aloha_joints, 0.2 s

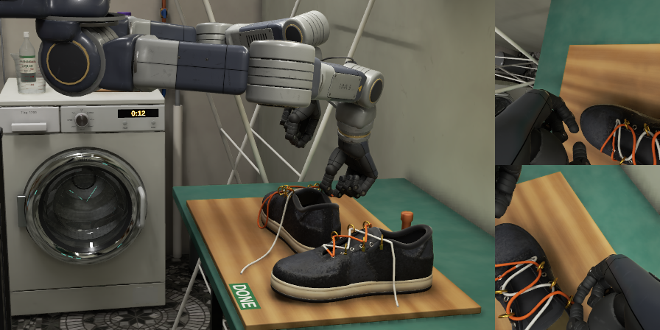R joints 23 88 -100 67 103 -65 14, 534 -61 100, -48 0 -88, 76 51 -41, 0, tips 17 39 107, 19 52 109, 6 43 73, -10 41 65, -21 39 59. L joints 9 85 -78 73 69 -115 106, 493 50 173, -37 -15 -92, -57 -74 35, 5, tips 18 -33 106, 18 -61 108, 6 -43 74, -10 -41 66, -22 -39 60. Torso joints 583. Base. Camera 68 -1384 526, 22 94 -25, 98 -22 3
[0.160, 1.481, -1.361, 1.272, 1.206, -2.014, 1.842, 0.05, 0.018, -0.033, 0.106, 0.018, -0.061, 0.108, 0.006, -0.043, 0.074, -0.010, -0.041, 0.066, -0.022, -0.039, 0.060, 0.409, 1.542, -1.741, 1.165, 1.796, -1.138, 0.248, 0.00, 0.017, 0.039, 0.107, 0.019, 0.052, 0.109, 0.006, 0.043, 0.073, -0.010, 0.041, 0.065, -0.021, 0.039, 0.059, 0.583, 0.000, 0.000, 0.000]

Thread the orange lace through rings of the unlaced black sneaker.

[0.160, 1.481, -1.361, 1.272, 1.206, -2.014, 1.843, 0.05, 0.018, -0.032, 0.106, 0.018, -0.062, 0.108, 0.006, -0.043, 0.074, -0.010, -0.041, 0.065, -0.022, -0.039, 0.059, 0.409, 1.542, -1.742, 1.166, 1.796, -1.137, 0.248, 0.00, 0.018, 0.048, 0.102, 0.021, 0.043, 0.103, 0.006, 0.043, 0.070, -0.010, 0.041, 0.063, -0.020, 0.039, 0.056, 0.583, 0.000, 0.000, 0.000]
